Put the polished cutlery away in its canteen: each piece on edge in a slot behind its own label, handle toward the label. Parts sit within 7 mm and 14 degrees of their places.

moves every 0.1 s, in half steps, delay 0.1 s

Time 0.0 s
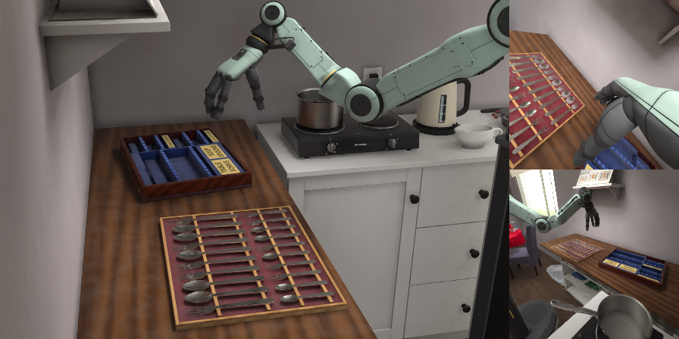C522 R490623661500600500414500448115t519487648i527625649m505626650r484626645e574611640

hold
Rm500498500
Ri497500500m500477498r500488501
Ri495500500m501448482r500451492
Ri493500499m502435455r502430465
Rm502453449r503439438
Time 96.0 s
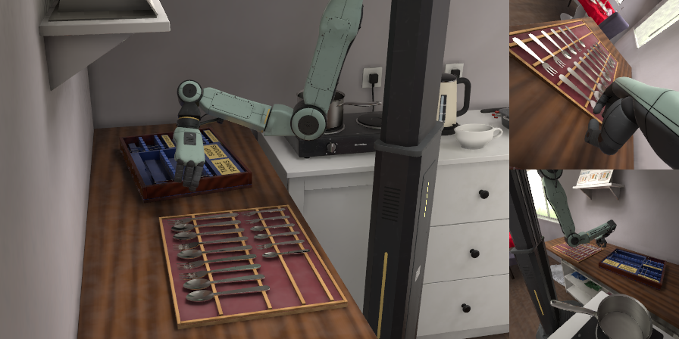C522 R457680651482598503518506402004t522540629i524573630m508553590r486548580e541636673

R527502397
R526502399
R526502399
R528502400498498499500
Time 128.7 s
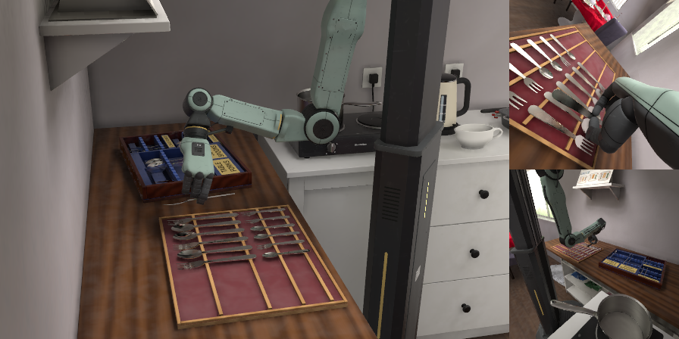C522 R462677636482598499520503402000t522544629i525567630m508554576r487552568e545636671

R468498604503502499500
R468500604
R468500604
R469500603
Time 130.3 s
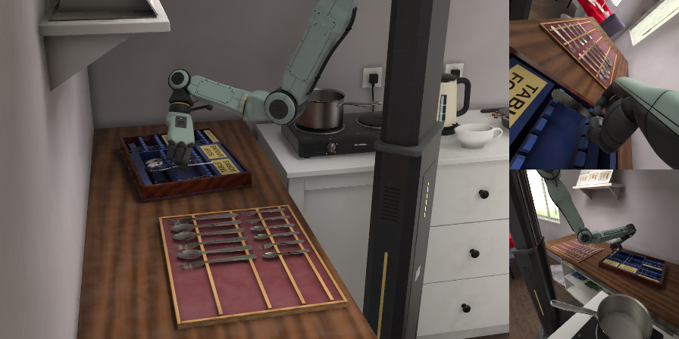C522 R445681694482598500517503402000t522544629i525567630m508554576r487552568e523629688

R500532500
R500526500t501504498i500498500
R502518501502500501500t500501499i500499500
R502510501t500499500i500501500
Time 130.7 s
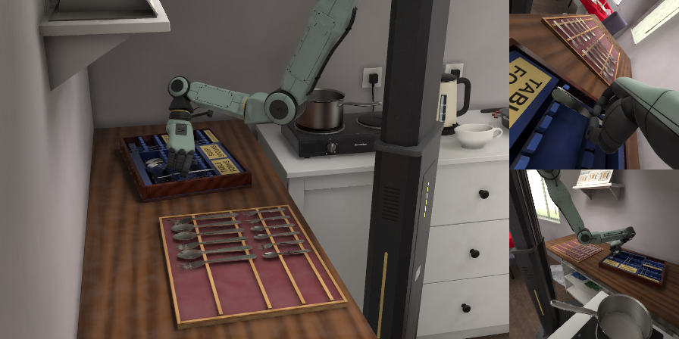C522 R445688694482598501517504402000t522544629i525567631m508554576r487552568e523629688

R500504500
Rt500499500i500501500
R499502502t500498500i500502500
R498502504t500496500i499504500
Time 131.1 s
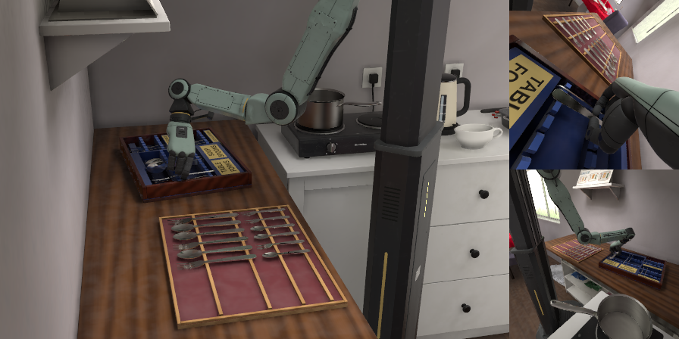C522 R445689694482598501517504402000t522543629i525568631m508554576r487552568e523629688

R498500504
R498498504t500499500i499503500
R498498504i500501500
R497498505m500500501r500500501
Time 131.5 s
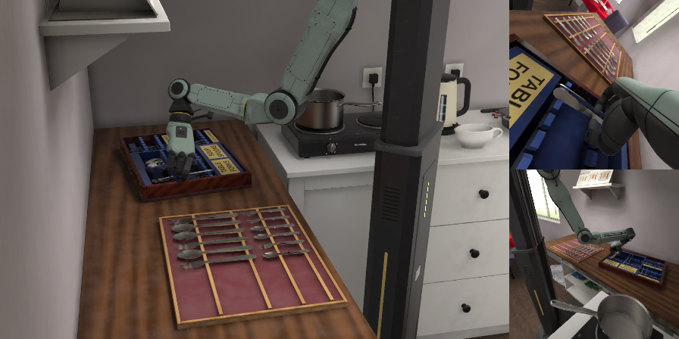C522 R445689695482598501517504402004t522540629i524572631m508554576r487552568e523629688

R499496506r500499501
R499492506m500499506r500498505
R498486504m500498509r500499506
R498484504m500498509r500499506
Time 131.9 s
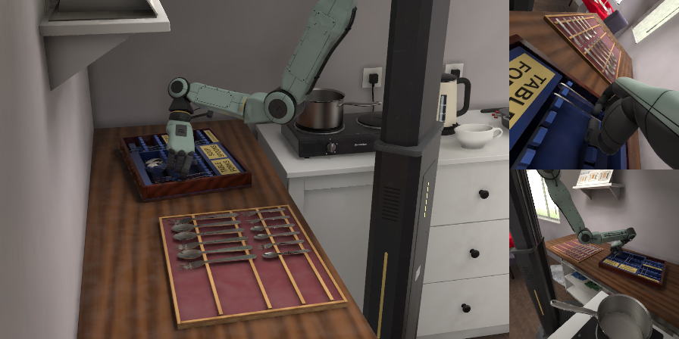C522 R444687696482598501517504402003t522540629i524572631m508553580r487550571e522629689

R499490502m500500507r500499506
R500496500m500500503r500498505
Rm500501502r500499504
hold
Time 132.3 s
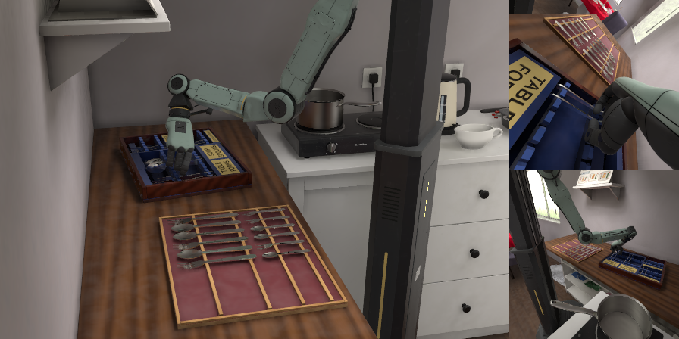C522 R444685697482598501517504402003t522540629i524572631m508552588r487549579e522628689

R501498498m500500501r500500501
R501480494m500500501
R504464482
R514472451
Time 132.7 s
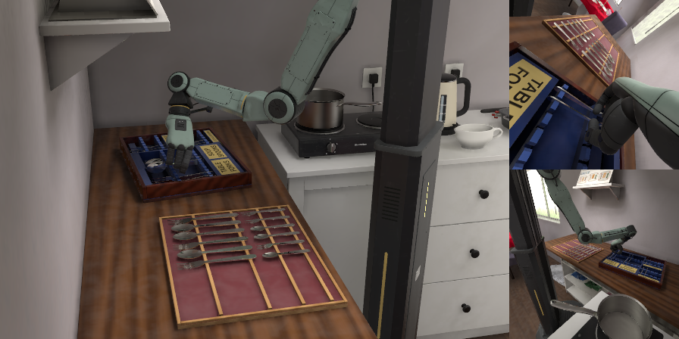C522 R445681695482598501517505402003t522540629i524572631m508552589r487549579e523629688

R525488419i500501500
R530496404500498500500
R529500401
R528502403
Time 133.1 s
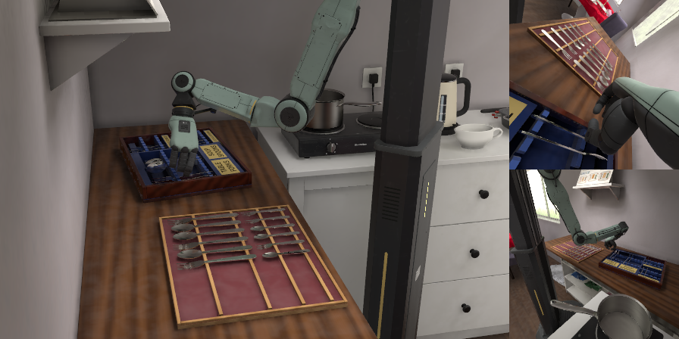C522 R451679675482598502518505402004t522540629i524573631m508552589r487549579e532633680

R528502405498498499500t500499500
R528502405
R528504403500498500500
R528504403
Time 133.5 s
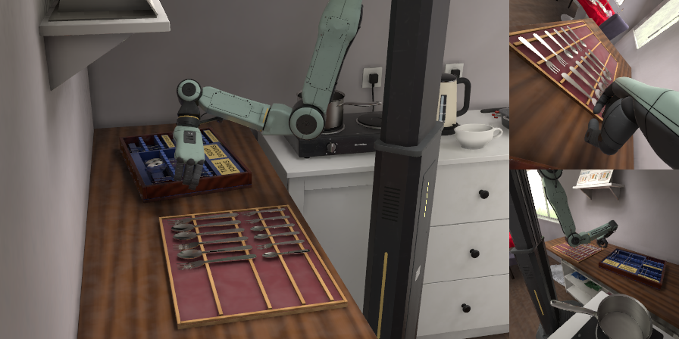C522 R457680654482598503519506402004t522539629i524573631m508552589r487549579e540636673

R528502403
R530502404
R528504405497498501500
R528506405
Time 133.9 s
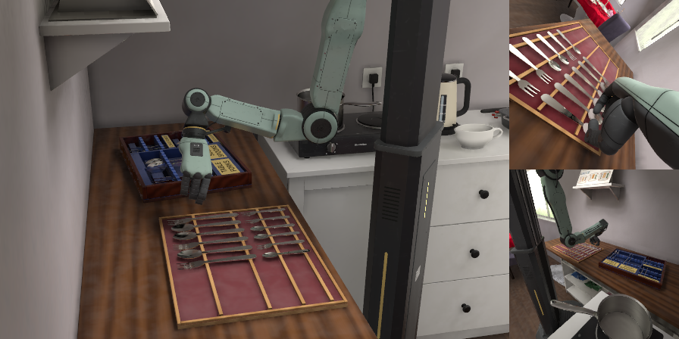C522 R463681632482598503520507402004t522539629i524573631m508552589r487549579e546637670

R528504403t500499500i500501500
R528504403498498499500
R528506403
R527506402
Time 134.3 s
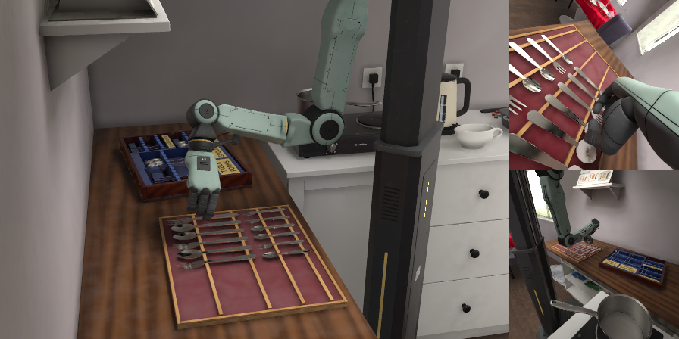C522 R470682610482598503521507402005t522539628i524574631m508552589r487549579e548637667

R526506404499498502500
R528506405
R526510408
R520518425
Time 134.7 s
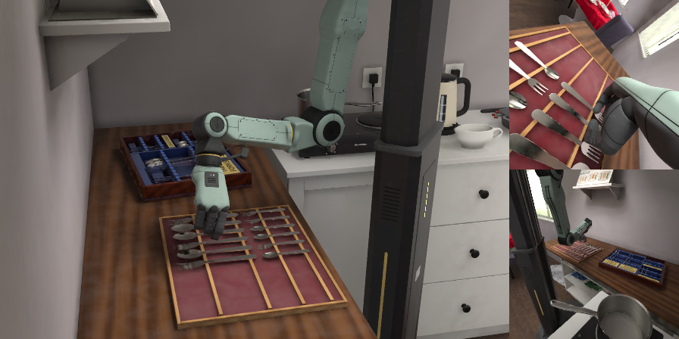C522 R476683589482598504522508403006t522539628i524574631m508552589r487549579e546636662

R514524447
R507524472
R501522494
R499512502
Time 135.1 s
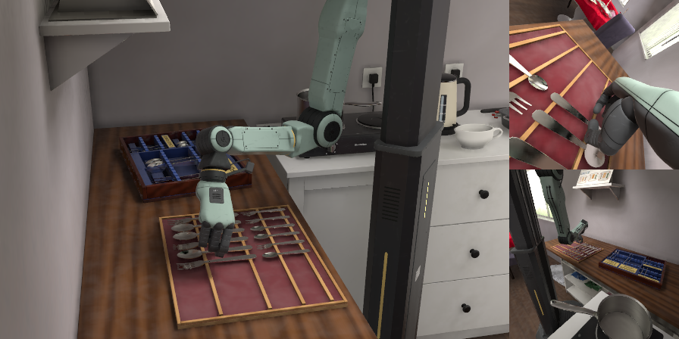C522 R478688582482598503522507403006t522539628i524574631m508552589r487549580e545636660

R499504502
hold
hold
R500516500500498500500
R498532499t500501500i500499500
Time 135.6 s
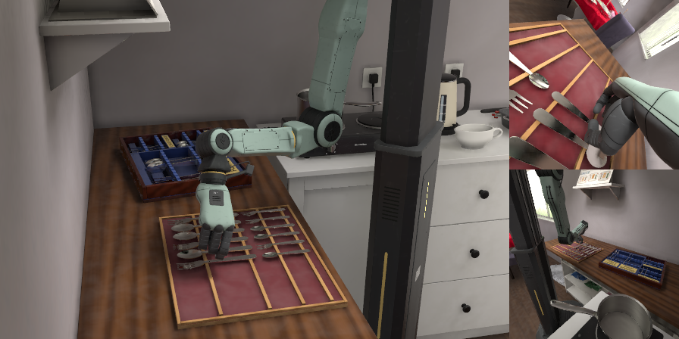C522 R478689582481598503522507403006t522539628i524574631m508552589r487549579e545636660

R498530499498498499500
R500522500t500502500i500498500
R502516501500500500500t500502499i500498499
R502512501t500501500i500499500
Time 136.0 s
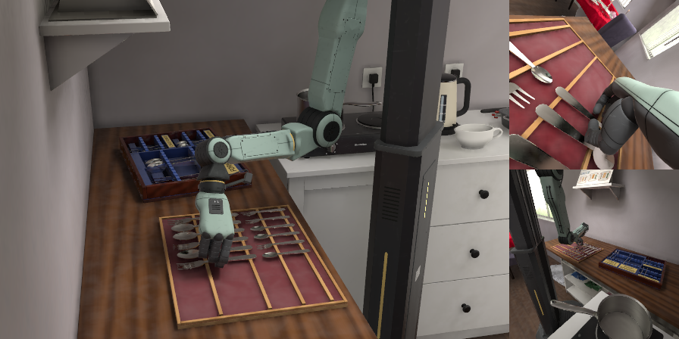C522 R478695582482598502523506403004t522540628i524573631m508552589r487549580e545636660

hold
hold
Ri500498500
Rt500504500i500495500
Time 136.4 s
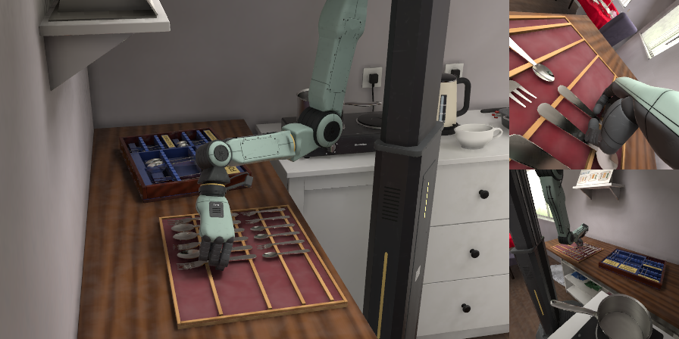C522 R478697582482598502523506403003t522540628i524572631m508552589r487549580e545636660

hold
Rt500504500i501495500
Rt500500499i500499499
Rt501502498i501497497m500500497r500500498
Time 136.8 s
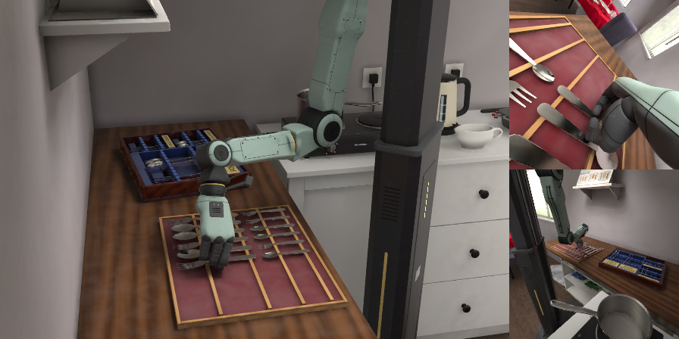C522 R478696582482598502523506403000t522543629i524569632m508552589r487549580e545636660

Rt501503498i501496497m500500496r500500496
Rt501504498
Rm500500496r500500496
Ri500497499m500500496r500500497
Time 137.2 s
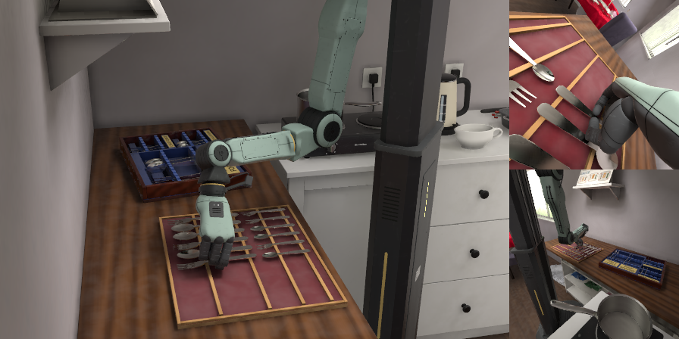C522 R478696582482598502523506403000t523543628i525568630m508553585r487549575e545636660

Rt500504499m500500496r500500497
Rm500500496r500501497
hold
R500498500m500500496r500501497
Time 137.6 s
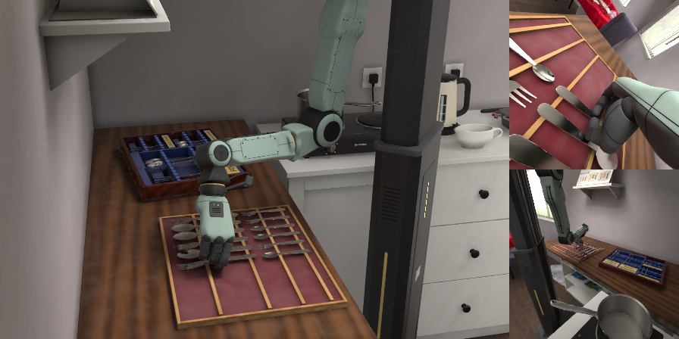C522 R478696582482598502523506403000t522543628i525568630m508553580r487549571e545636660

R500494500
R500494500i501496499m500501497r500501497
R500494500
R500488500
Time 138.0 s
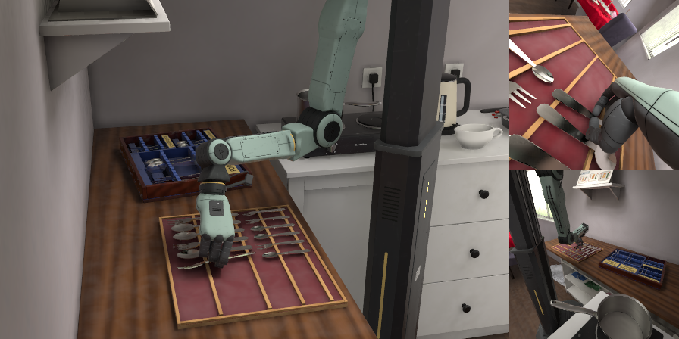C522 R478695582482598502523506403000t522543629i525567630m508553576r487551568e545636660

R499474502t501505498i500497499r500501500
R497460507
R492444525
R487436547
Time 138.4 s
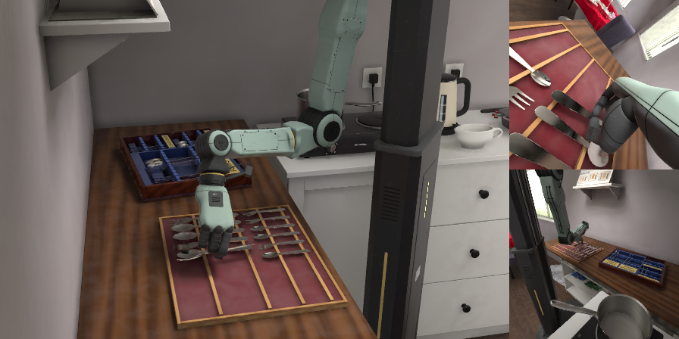C522 R477686584482598502523506403000t522544629i525566630m508554576r487551568e546636661

R477450571
R473470589501502498500
R472486597
R471494599500502500500
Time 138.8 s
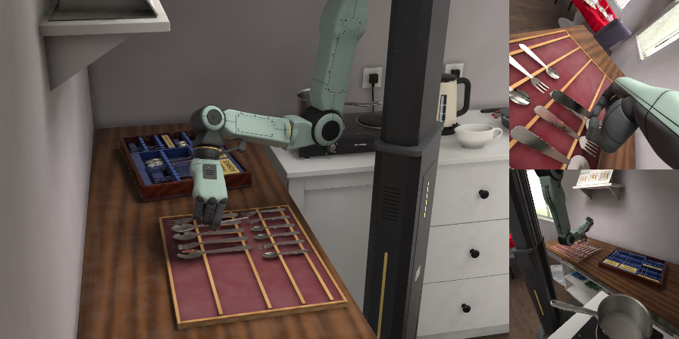C522 R472679603482598501522505403000t522544629i525566630m508554576r487551568e547636665

R471496599
R470498601
R470498601503502499500
R468498600
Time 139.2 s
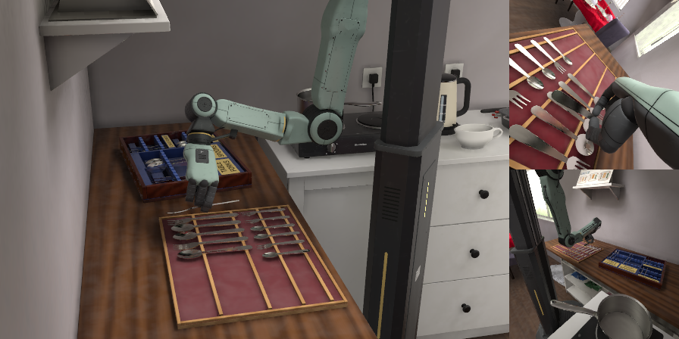C522 R466678622482598501521505402000t522544629i525566630m508554576r487551568e547637668

R468500600
R471500599500502500500
R471498599
R470498601
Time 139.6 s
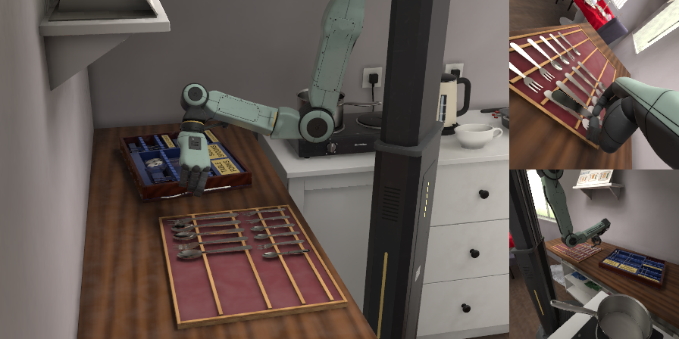C522 R459677647482598500520504402000t522544629i525566630m508554576r487551568e542636672

R470498601503502499500
R470500601
R470500601
R468498600500502500500t501505497i500498500r500500499
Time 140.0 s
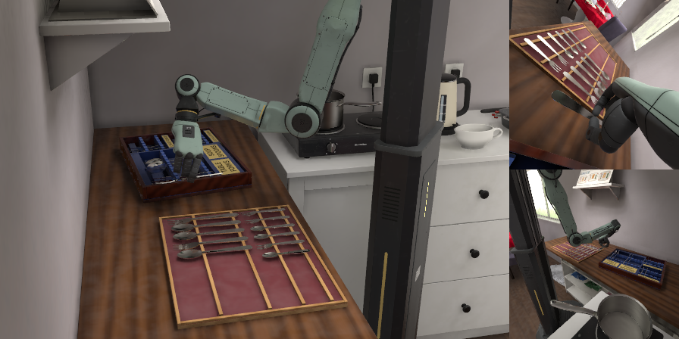C522 R452677669482598500519504402000t522544629i525566630m508554576r487551568e534634678

R468498600500504500500
R467500597502506501500
R468502595504506502500
R471504590502504501500
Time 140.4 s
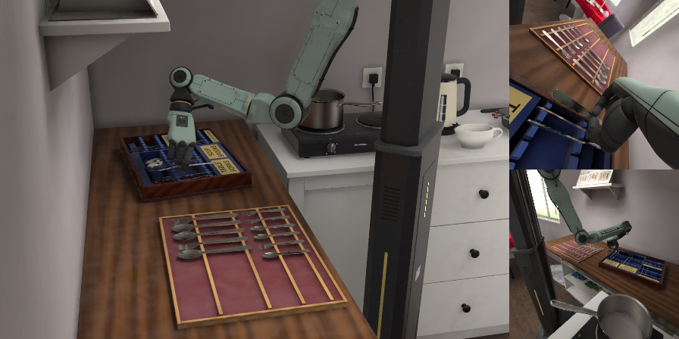C522 R445677691482598500516503401000t522544629i525567631m508554576r487551567e524630687

R483514565500500500500
R494524535501496498500
R500518513503496499500
hold
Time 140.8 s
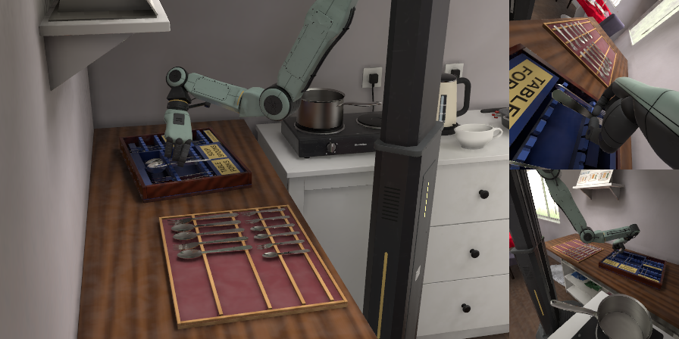C522 R443681700483598500517503402000t522544629i525567631m508554576r487551567e520627691

hold
hold
hold
R502514501
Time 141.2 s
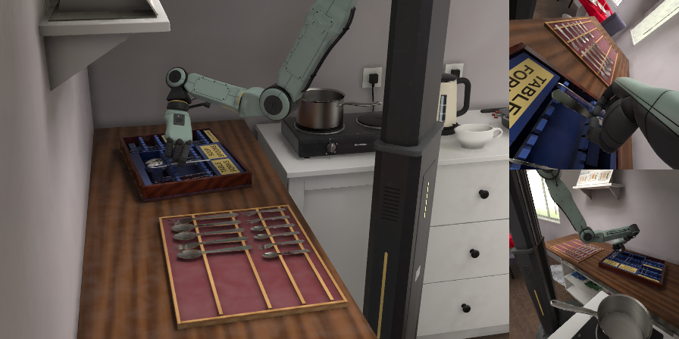C522 R443681700482598500517504402000t522544629i525567631m508554576r487551567e520627691

R502528501
R500530500
R499526502t501504498i500498500
R499518502t500501499i500499500
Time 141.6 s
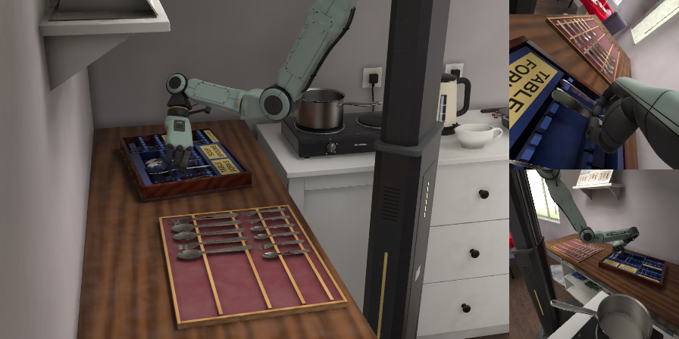C522 R443687700482598500518503402000t522544629i525567631m508554576r487551567e520627692

R500510500t500499500i500501500
R500504500
Rt500499500i500501500
R499502502t500498500i500501500
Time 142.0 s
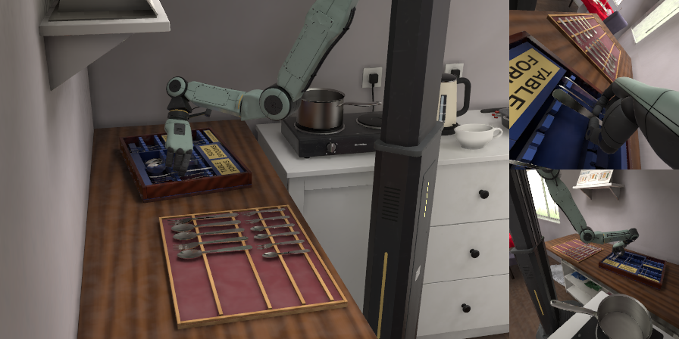C522 R443688700482598500517504402000t522543629i525568631m508554576r487551567e520627692

R498502504t500496500i499503500
R498500504t500496500i499504499
R498500504t500498500i499504499
R498498504
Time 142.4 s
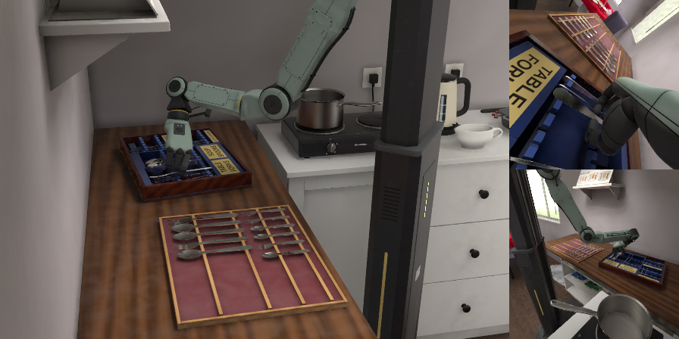C522 R443689701482598500517504402005t522539629i524572630m508554576r487551567e519627692

R497498505i500500501
R499496506
R499492506
R498486504m500499506r500498505
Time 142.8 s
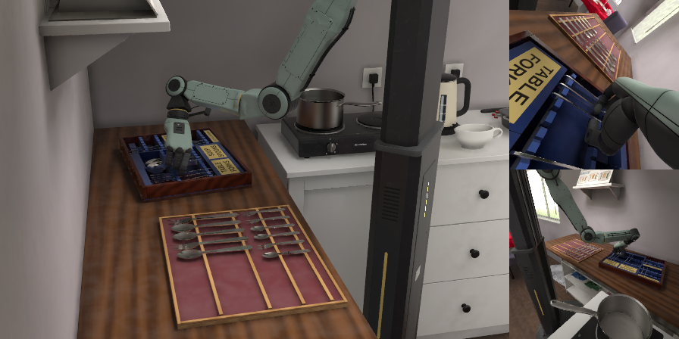C522 R442688702482598500517504402005t522539629i524572631m508554576r487551567e519626692

R499484502t500501500m500498509r500497508
R500490500m500498509r500497508
Rm500500507r500499507
Ri500501499m500500503
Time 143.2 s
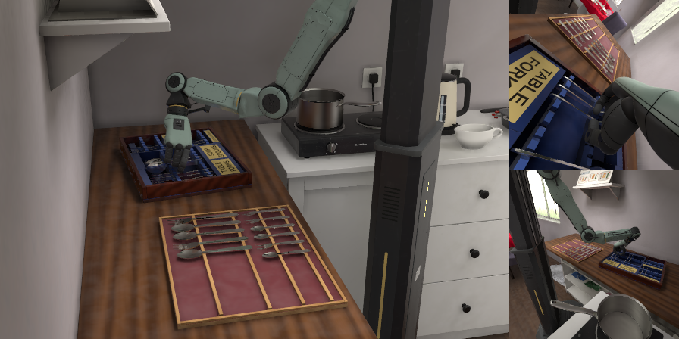C522 R442685703482598500517504402003t522540629i524572631m508551586r487548576e518626693

Rm500501503r500500503
R500496500
R503480493r500500501
R508464479
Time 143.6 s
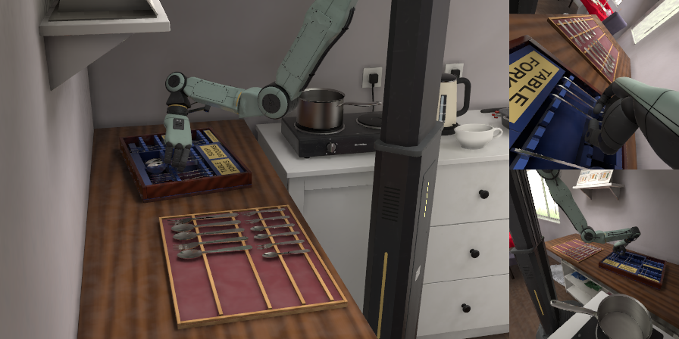C522 R442684702482598500517504402004t522540629i524573630m508552589r487548579e519626692

R517472446
R525488415501498498500
R530498399
R531500397
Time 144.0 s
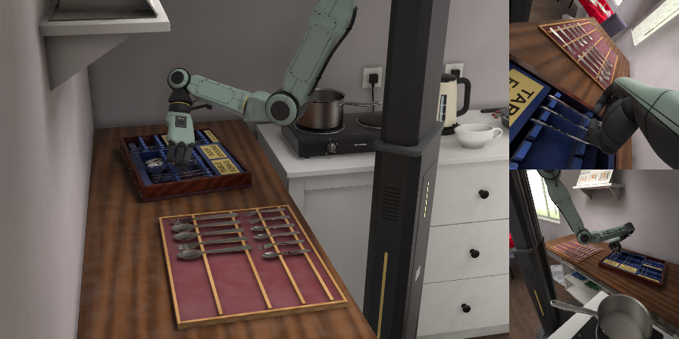C522 R446680689483598501518504402004t522540629i524573630m508552589r487548579e524630687

R531502397
R530502399499498502500t500499500
R532502400
R531504397
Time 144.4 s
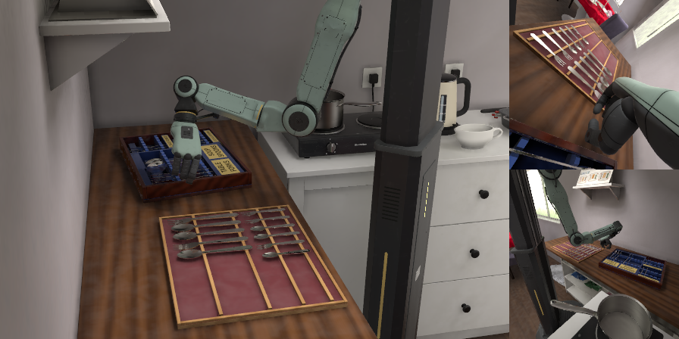C522 R454680663482598502519505402004t522539629i524573630m508552589r487548579e537635676

R531504397498498499500
R531504397i500501500
R530504399
R530506399499498502500
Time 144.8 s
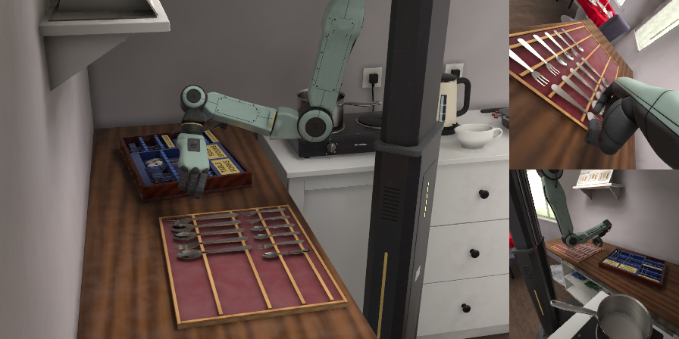C522 R461681640483598502520506402005t522539629i524574630m508552589r487548579e545636671

R530506399
R530504399498498499500t500499500
R528506398
R528508398
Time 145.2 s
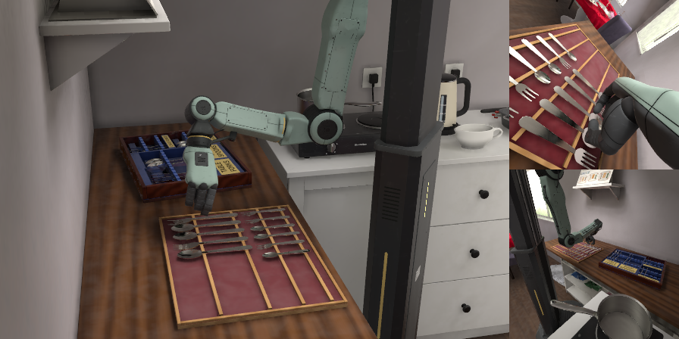C522 R468682617483598503521507402005t522539629i524574630m508552589r487548579e548637668

R530508399497498501500
R530510404
R524518421
R516524443
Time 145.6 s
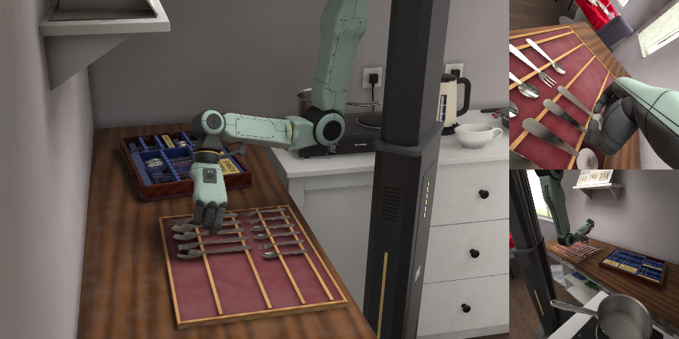C522 R474684597482598503522507403006t522538629i524574630m508552589r487548579e548637665

R505524471
R500522491
R500514500500500500500
hold
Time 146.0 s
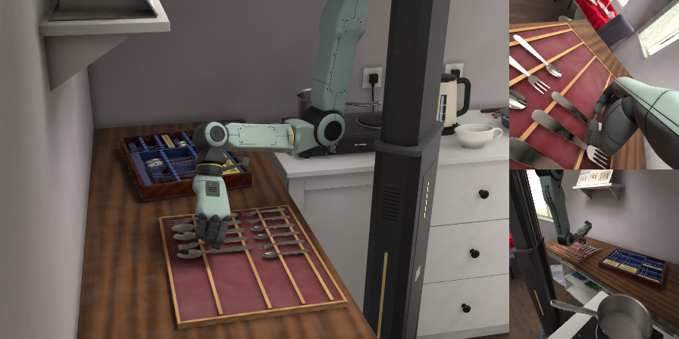C522 R475689593482598503522506403006t522538629i524574630m508552589r487548579e548636664

hold
R498516499
R498530499497498501500
R500530500t501501500i500499500
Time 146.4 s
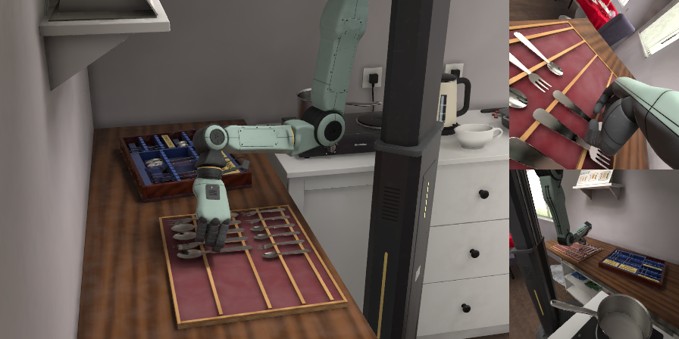C522 R475692593482598502522506403006t522538629i524574630m508552589r487548579e548636664

R501522503t500502500
R499516502t500502499
R500512500t500504499i500497499m500500497r500500497
Rt500499500i499500500m500500501r500500501
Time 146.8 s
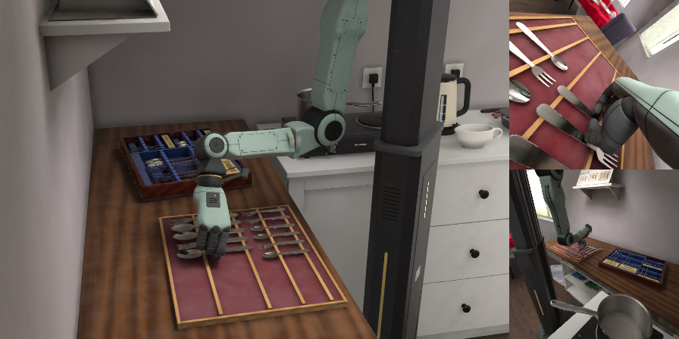C522 R475696593482598501523506403003t522541628i524573630m508552588r487548579e548637664

Rt500501499i500498499m500500499r500500499
Rt500499501i500500501m500500502r500500502
Rt500504501i500496501
Rt500504501
Rt500505500i501495500
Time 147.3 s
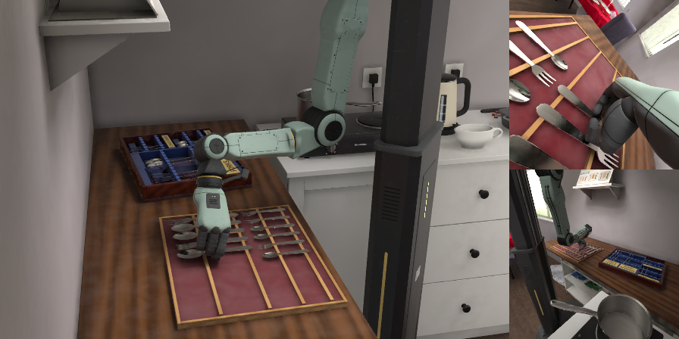C522 R475696593482598501523506403000t522543629i524570631m508552589r487548580e548637664

Rt500500499i500499499
Rt501502498i501497498m500500498r500500498
Rt501503497i501496497m500499496r500500496
hold
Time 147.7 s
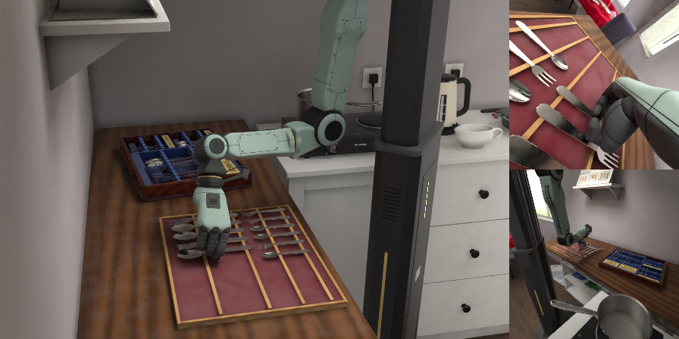C522 R475696593482598501522506403000t523543628i525569630m508552588r487548578e548637664

Rm500500496r500500496
Rt500503499m500500496r500500497
Rm500500496r500500497
Rm500500496r500500497
